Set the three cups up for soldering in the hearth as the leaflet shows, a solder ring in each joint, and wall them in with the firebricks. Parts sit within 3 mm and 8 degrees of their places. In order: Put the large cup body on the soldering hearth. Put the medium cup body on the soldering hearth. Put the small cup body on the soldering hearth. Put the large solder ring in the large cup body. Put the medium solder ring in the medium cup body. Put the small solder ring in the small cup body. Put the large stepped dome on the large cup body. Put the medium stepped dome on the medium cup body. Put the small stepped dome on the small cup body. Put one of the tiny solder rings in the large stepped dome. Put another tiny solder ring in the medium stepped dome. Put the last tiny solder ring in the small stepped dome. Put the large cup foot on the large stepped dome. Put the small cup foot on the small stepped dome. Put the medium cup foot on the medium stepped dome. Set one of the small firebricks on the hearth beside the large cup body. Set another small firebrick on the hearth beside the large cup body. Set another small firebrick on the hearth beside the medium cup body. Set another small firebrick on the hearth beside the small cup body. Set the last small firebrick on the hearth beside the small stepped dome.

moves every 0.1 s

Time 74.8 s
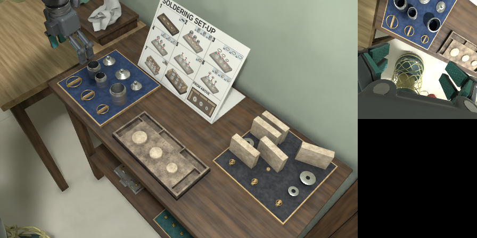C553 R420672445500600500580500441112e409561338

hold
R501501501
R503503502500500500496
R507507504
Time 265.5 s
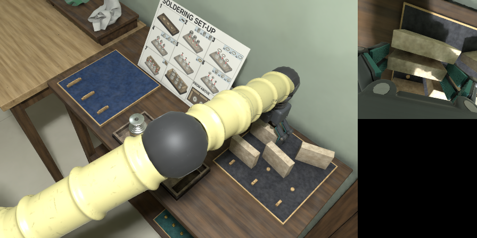C553 R573728413500600500566500425112e498623331

hold
hold
hold
R499499501500500500495
hold
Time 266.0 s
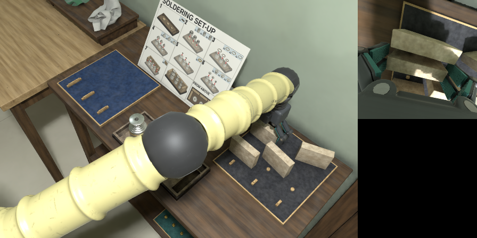C553 R573728413500600500566500425112e498624331

hold
hold
R500499500500500500495
hold
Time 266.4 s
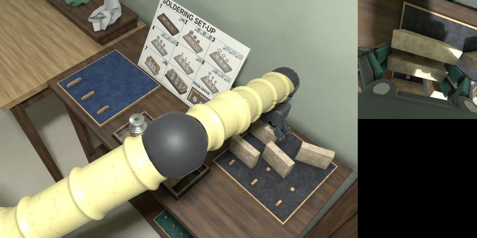C553 R573728413500600500566500425102e498624331

hold
R499499500
R499499500500500500487
hold
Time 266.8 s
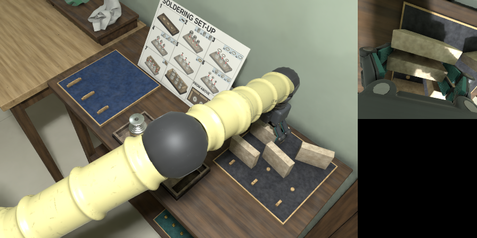C553 R573728413500600500566500425100e498624331

hold
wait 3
R499496500
R499492500
R499488500
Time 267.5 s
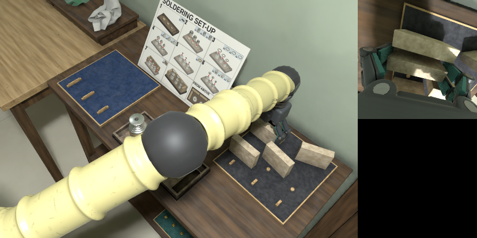C553 R573726413500600500566500425099e498623331

R499485500
R499483499
R499481498
R499477499
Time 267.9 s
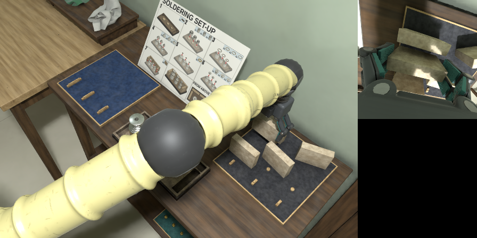C553 R573720412500600500566500425099e496620329

R499472499e497490493
R498466499
R495460498
R485461499500498500500
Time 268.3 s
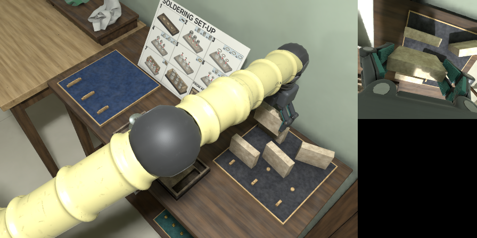C553 R572706412500600500566500425099e494614326

R474465501500495500500
R464477504500491500500
R458488505500488500500e489481486
R458495505499486500500
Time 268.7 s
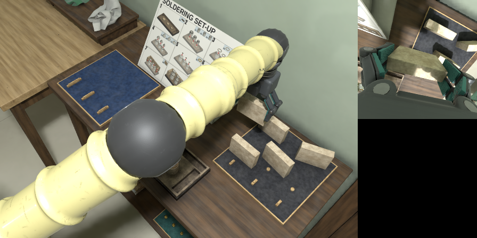C553 R557696413501600500575500434099e488603320

R460498504500485501500
R462499504500484501500
R465499504500484501500
R468499504500484501500
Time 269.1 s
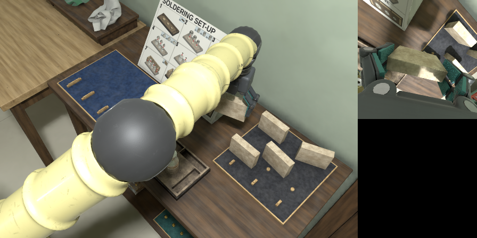C553 R539695415500600500590500457099e484597316

R471500503500485501500e499496491
R471500502500485500500
R471498501500484500500
R472497502500485500500
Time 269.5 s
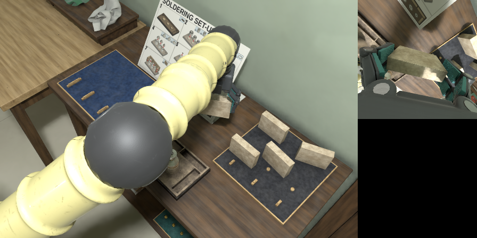C553 R526695416500600500598500480099e483595312

R473497504500485501500e500499494
R473499504500484501500
R474500503500484500500
R473500504500485500500
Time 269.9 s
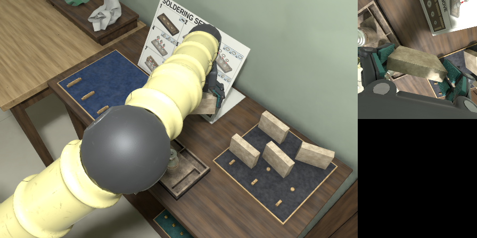C553 R514695417500600500600500504099e482594310

R472500504500485500500
R472500503500484500500e501501496
R472498502500484501500
R472499503500485501500
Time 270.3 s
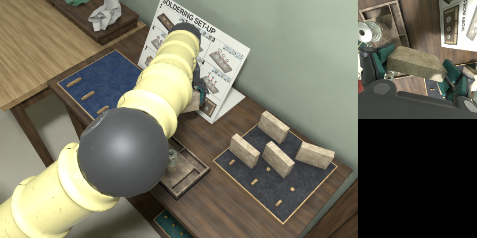C553 R502695418500600500596500528099e482593308

R471500504500485500500
R468500505500485500500
R466500504500485501500
R463498504500484501500e499499502
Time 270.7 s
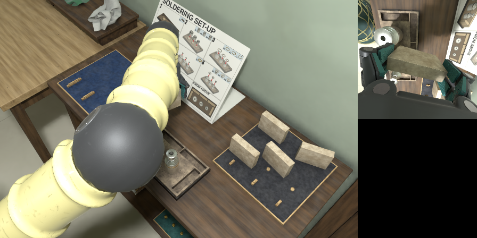C553 R488696420500600500586500550099e481592309

R460497504500485500500
R458498503500486500500
R458499503500488500500
R457503504500492501500e494496510
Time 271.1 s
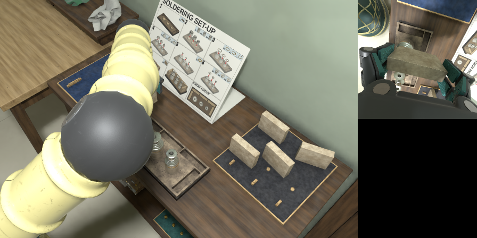C553 R469695422501600500575499567099e477589311

R458509505500495501500
R469523504
R482534503
R493540502e506511520
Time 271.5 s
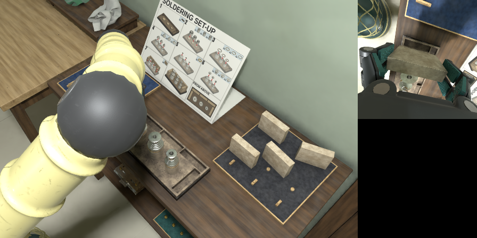C553 R457707423500600500572500569099e475588320

R499539501
R499533501
R497526501
R499518500
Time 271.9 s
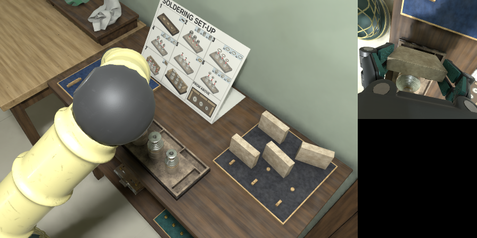C553 R457721424500600500573500569099e477593328

R501511500
R501507500
R500505500e503505502
R500502500
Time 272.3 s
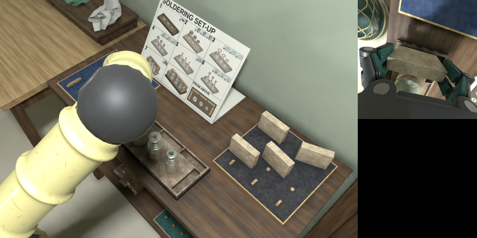C553 R457724424500600500573500569099e478595329

hold
R500499500
hold
hold
hold
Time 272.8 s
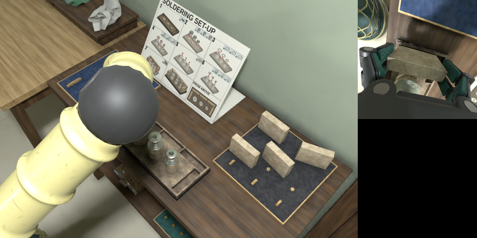C553 R457724424500600500573500569099e478595329

hold
R500500500
hold
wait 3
R500500499
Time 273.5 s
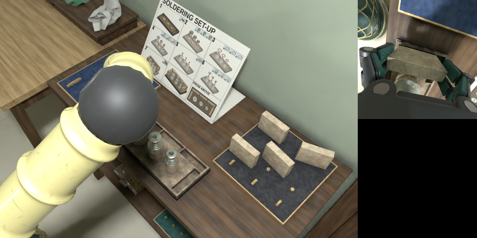C553 R457725424500600500573500569099e478595329

R500502499
R499503500
R499503500
R500504500
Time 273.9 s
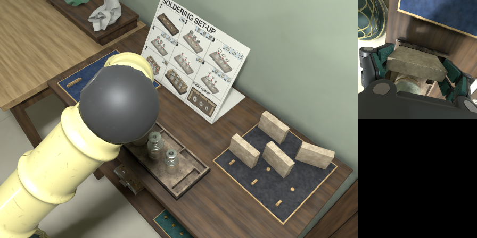C553 R457726424500600500573500569099e478595330

R500505499
R499505499
R499504500
R500503500
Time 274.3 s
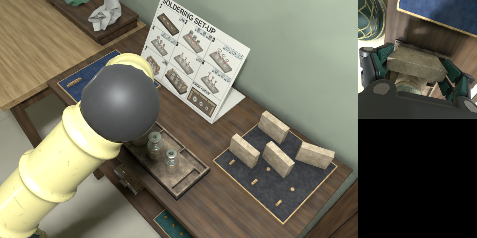C553 R457728424500600500573500569099e478596331

R500503500
R500502500
hold
hold
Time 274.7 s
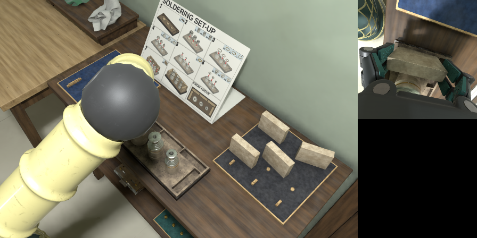C553 R457729424500600500573500569099e478596332

R500500500500500500514
hold
hold
hold
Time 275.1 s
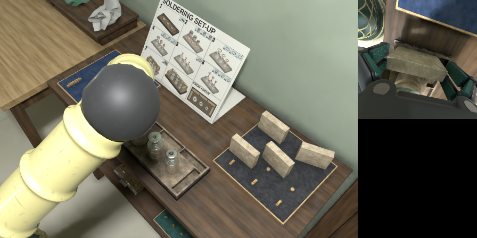C553 R457729424500600500573500569112e478596332

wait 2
R499496500
R499492500
R499488500
R500484499
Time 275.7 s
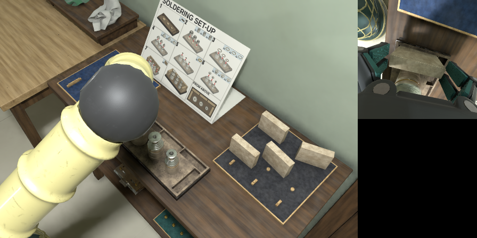C553 R457726424500600500573500569112e478595330

R499481499
R498478500e498494489
R499473501
R501468501
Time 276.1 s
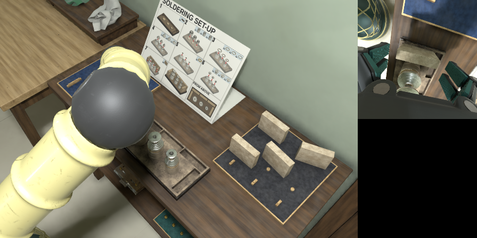C553 R457716424500600500573500569112e476592325

R506466500
R513468500500500500494e502497482
R528480499
R541493499499500500491
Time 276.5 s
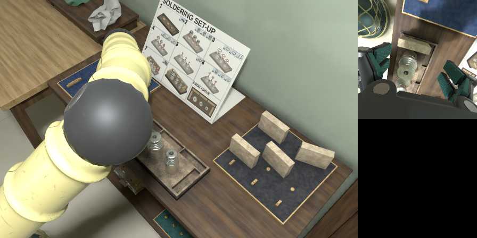C553 R463703423500600501573500569106e477590317

R546499499
R545500499500500500493e516514490
R543500497
R545500496500500499493
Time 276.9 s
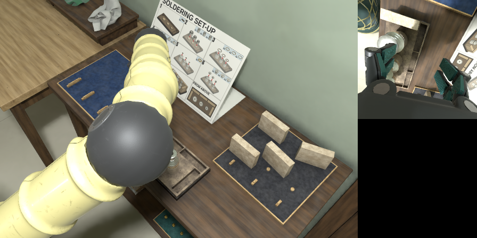C553 R484703422499600500573501569093e484596313

R545499497500501499500e511512493
R544498498500501499494
R544498498
R543498499500500499493e510513498
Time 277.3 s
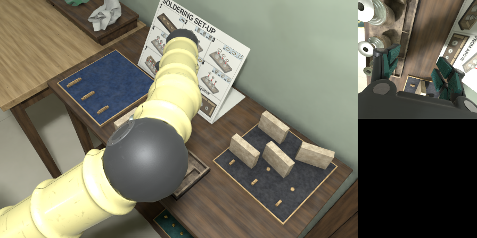C553 R504702421499600500573500568080e489602310

R542499499
R543500498500501499494
R543501496
R542501496500501500494
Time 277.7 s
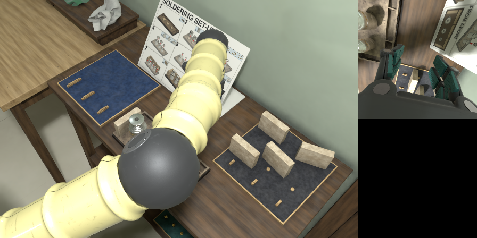C553 R523702420500600500574500567067e493607310

R543501496e510515502
R544500497500500499493
R545501498
R544500499500501499494
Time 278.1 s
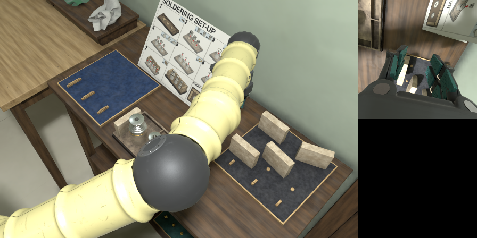C553 R543703419499600500574501567054e497614312

R544499499e508517511
R544499499500500499494
R544502497
R542504497500500499495
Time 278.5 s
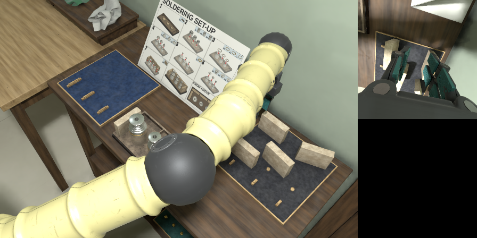C553 R564703418499600500575501567041e501622318

R541507497
R539512498
R529518500
R517521501
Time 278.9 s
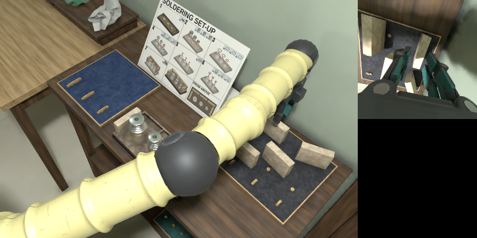C553 R580709417499600500575501567036e503632327

R507517501
R501512500
R499508501e503504497
R498505501
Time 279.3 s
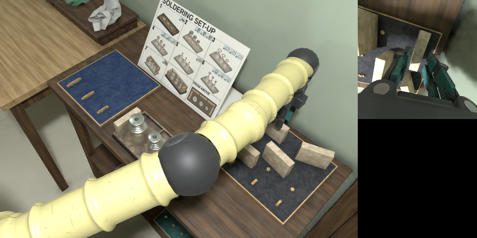C553 R582715417500600500575500567036e504636328

R499503500
hold
hold
hold
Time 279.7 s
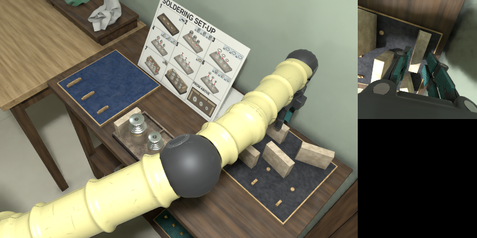C553 R582716417500600500575500567036e505636328

hold
R499502500
R499505500
R499508501
R499510501
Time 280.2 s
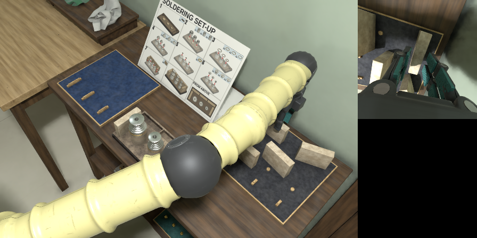C553 R582717417500600500575500567036e505637328

R499510501
R499510500
R499509500
R499508500
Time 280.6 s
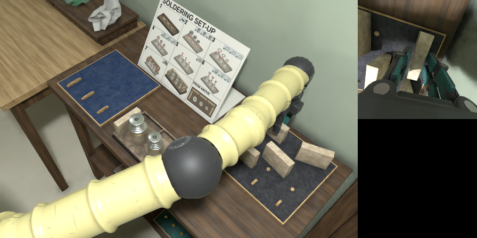C553 R582723417500600500575500567036e506639328

R499506501
R499504501
R499502501
hold
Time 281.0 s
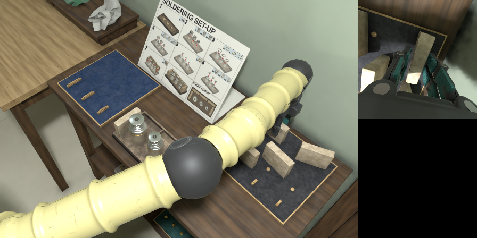C553 R582725417500600500575500567036e506640329

hold
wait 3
R499498500
hold
hold
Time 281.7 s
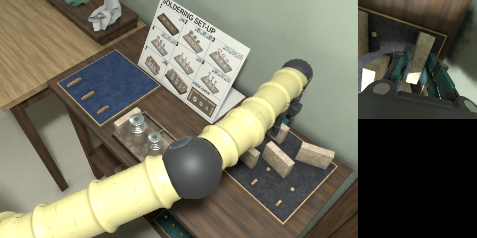C553 R582725417500600500575500567036e506639328

hold
R499500500500500500494
hold
hold
hold
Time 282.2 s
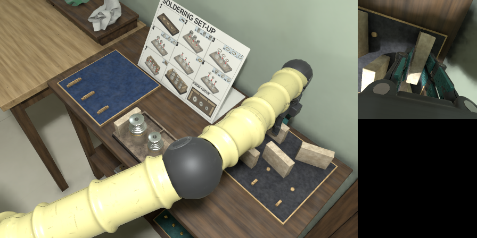C553 R582725417500600500575500567030e506639328

R500499500500500500495
hold
R499499501
R499499501500500500488
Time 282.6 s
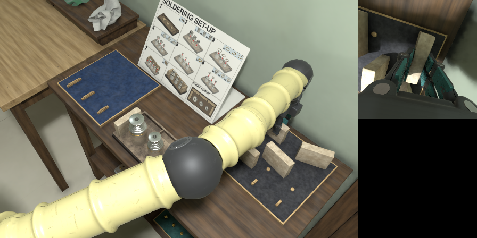C553 R582725417500600500575500567025e506639329

hold
hold
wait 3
R500497500
R500495500
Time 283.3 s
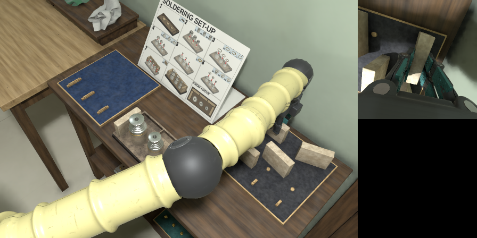C553 R582724418500600500575501567023e506639329

R499490500
R499486500
R499482500
R497480501
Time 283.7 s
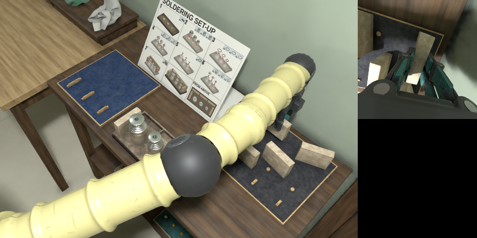C553 R582719418500600500575500567023e505637328

R491478501
R483478501e496485489
R472483503
R465488505
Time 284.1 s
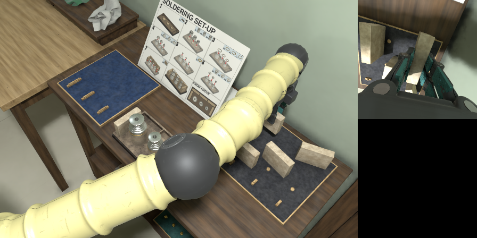C553 R573711419500600500575500567023e503630324

R459493507
R455497507
R453498505e494483486
R453497504
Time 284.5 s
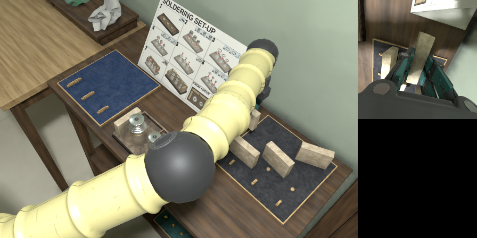C553 R555710421500600500575500567023e500621318

R455497504
R456498505500499501500
R454499505e493487494
R453499504
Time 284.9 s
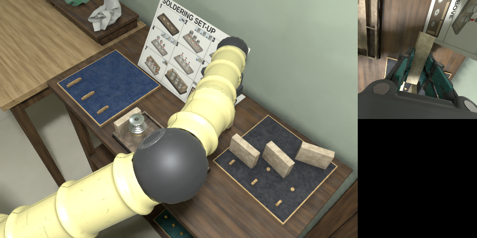C553 R533710423500600500574500567023e497614315

R454499503500499500500
R454499503e492487498
R454500503
R453501504
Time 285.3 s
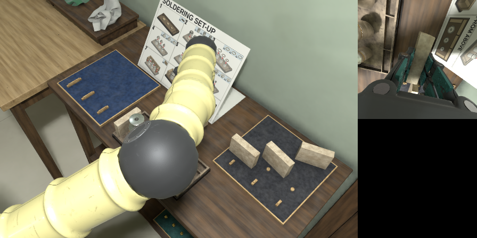C553 R513710424501600500574499568023e492607314

R452502503500499501500
R453501502e492489503
R455500502
R457500502
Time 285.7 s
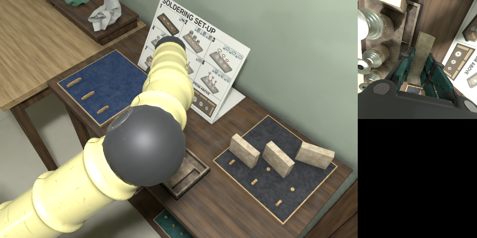C553 R492711425500600500573500568023e488601316

R461500503
R465501503e492493508
R473507502
R482512502
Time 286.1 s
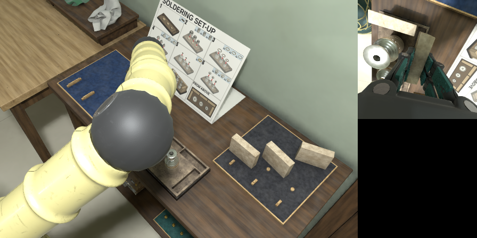C553 R478713426500600500573500568023e484598320

R490514502
R495514502
R498511501
R499508501
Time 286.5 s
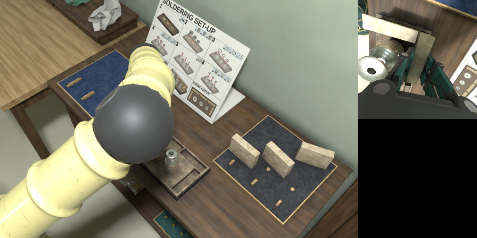C553 R476719427500600500573500568023e483599324

R499506501
R500504501
hold
hold
hold
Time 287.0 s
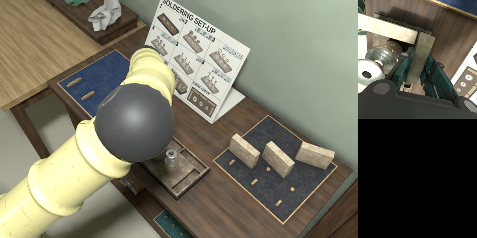C553 R477721427500600500573500568023e484599325

R500500500
R500502500
R500503500
R500503500
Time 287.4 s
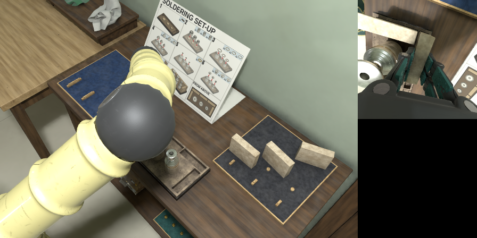C553 R477722427500600500573500568023e484600325

R500503500
R500504500
R500506500
R500505500
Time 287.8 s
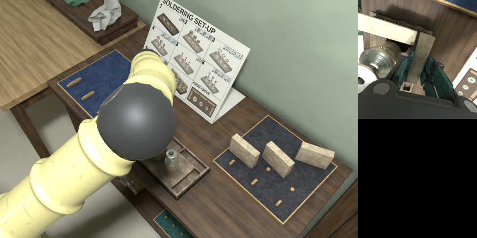C553 R477724427500600500573500568023e484601326

R500504500e502504501
R499503500
R500502500
R500501500
